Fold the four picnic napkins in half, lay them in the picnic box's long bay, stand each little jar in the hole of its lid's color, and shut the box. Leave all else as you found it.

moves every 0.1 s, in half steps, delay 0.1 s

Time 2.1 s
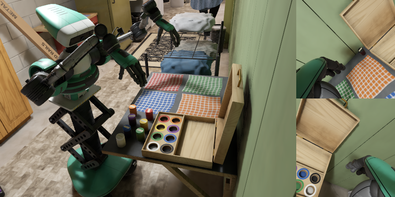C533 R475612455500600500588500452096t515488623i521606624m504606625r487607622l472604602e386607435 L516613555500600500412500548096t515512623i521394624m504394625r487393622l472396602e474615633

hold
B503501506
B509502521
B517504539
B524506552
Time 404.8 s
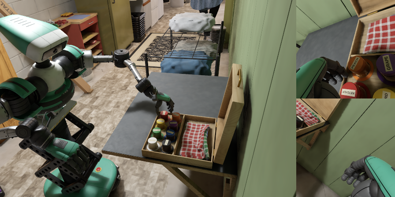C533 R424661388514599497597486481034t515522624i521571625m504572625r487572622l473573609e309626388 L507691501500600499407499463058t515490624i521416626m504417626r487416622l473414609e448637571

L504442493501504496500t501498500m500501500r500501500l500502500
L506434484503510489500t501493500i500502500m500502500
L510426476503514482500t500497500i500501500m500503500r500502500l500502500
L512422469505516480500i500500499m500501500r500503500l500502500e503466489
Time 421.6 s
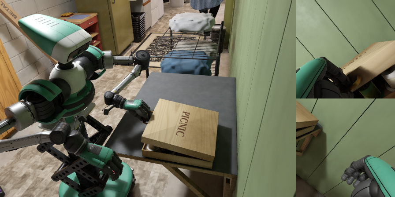C533 R455662379514599497597486481034t515522624i521571625m504572625r487572622l473573609e341626379 L482683476556581483423559524003t515463625i521444625m504444625r488444622l472442610e479639561

L494528502501500502500
L494526502501500502500
L496522501t500497499
L496522501501500502500e499504496
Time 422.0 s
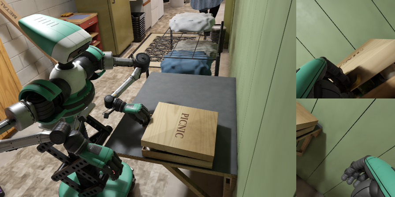C533 R455661379514599497597486481034t515522624i521571625m504572625r487572622l473573609e341626379 L481689476555582483422558524003t515463625i521444625m504445625r488444622l472442610e479643561

L499520502t500496499e500502494
L498514501e499504498
L498510501501500502500e500506500
L500504500
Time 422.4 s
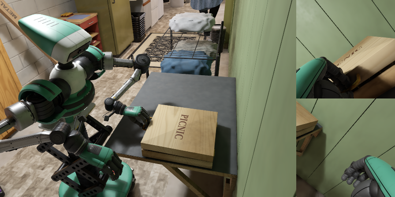C533 R455662379514599497597486481034t515522624i521571625m504572625r487572622l473573609e341626379 L480694476555582483422557524003t515462624i521444625m504445625r488444622l472442610e479644560

hold
hold
hold
L500500500m500499501
L500502500
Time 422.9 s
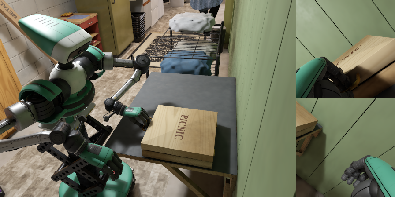C533 R455661379514599497597486481034t515522624i521571625m504572625r487572622l473573609e341626379 L480694476554582483421557524003t515462624i521444625m504445625r488444622l472442610e479644560

L500504500
L500504500m500499500
L500506500m500498500
L498506501
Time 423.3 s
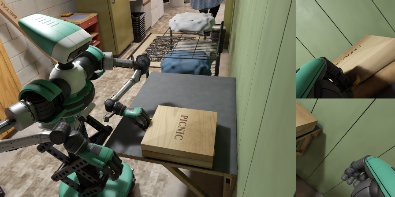C533 R455661379514599497597486481034t515522624i521571625m504572625r487572622l473573609e341626379 L480695476554582483421557524003t515462624i521444625m504445625r488444622l472442610e479645560

L498506501
L500506500
L500506500t500499500
L501504502501500502500t500502500
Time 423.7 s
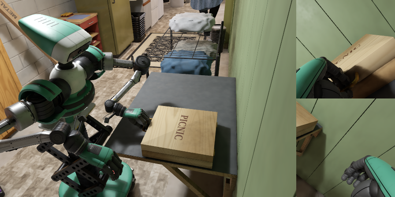C533 R455661379514599497597486481034t515522624i521571625m504572625r487572622l473573609e341626379 L480697476554582483421557524001t515460624i521444625m504444625r488444622l472442610e478646559

hold
Lm499500500
L500500500
Lt500501501
Lt500504501i500496500m500496501r500496500l500497499
L500500500t500508500i500492500m500491500r500492500l500492499
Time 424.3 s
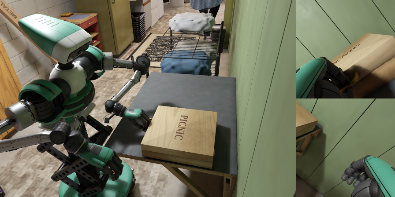C533 R455661379514599497597486481034t515522624i521571625m504572625r487572622l473573609e341626379 L480697476554583483421556524003t515462624i521444625m503444625r488444622l472442610e478646560

Li500493500m500490500
Lm500489501l500495500
Lm501489502
Lm501489503
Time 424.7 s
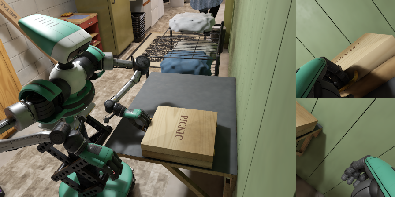C533 R455661379514599497597486481034t515522624i521571625m504572625r487572622l473573609e341626379 L480697477553583483421556524015t515469624i521437625m504441623r488436622l472434609e478646560

hold
L503496497m500489503
L501492498m500488504
L498486499
L496482499
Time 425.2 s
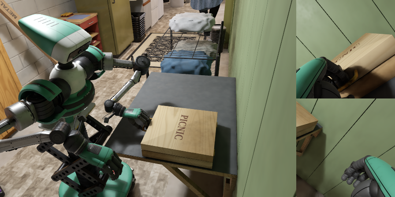C533 R455661379514599497597486481034t515522624i521571625m504572625r487572622l473573609e341626379 L479697477554583483421556524017t515470624i521437625m504438624r488436622l472434609e478646560

L496480501m500491502
L494480502m500493502
L490482503m500501500
L487482504t500504501i500496500m500502499r500496500l500496500e503490495
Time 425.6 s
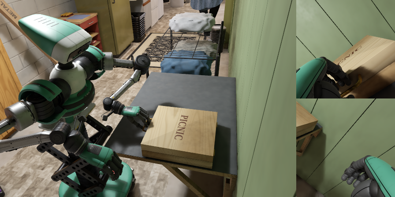C533 R455661379514599497597486481034t515522624i521571625m504572625r487572622l473573609e341626379 L478693477554583483421556524023t515470624i521437625m504428627r488436622l472434609e479645560

L488482503t500506500i500494500m500502498r500494500l500494500
L490486503t500505500
hold
hold
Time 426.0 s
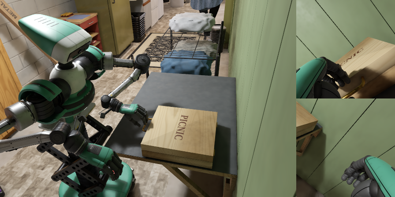C533 R455661379514599497597486481034t515522624i521571625m504572625r487572622l473573609e341626379 L476690478553583483421556524029t515475624i521432625m504430626r488431622l473429609e479644559

Lm500501500
hold
B499500500
B491500500
B477500500
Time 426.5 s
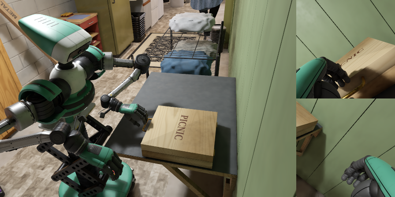C533 R455662379514599497597486481034t515522624i521571625m504572625r487572622l473573609e340626379 L475690478553583483421556524030t515475624i521431625m504431626r488430622l473428609e479644559

B462500501
B451500501
B446500500
B450500500
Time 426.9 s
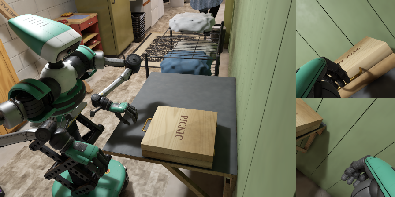C533 R439661384514599497597486481034t515522624i521571625m504572625r487572622l473573609e327626383 L459690483554583483421556524030t515475624i521431625m504431626r488430622l473428609e465644563

B460500501
B474500501
B488500500
hold
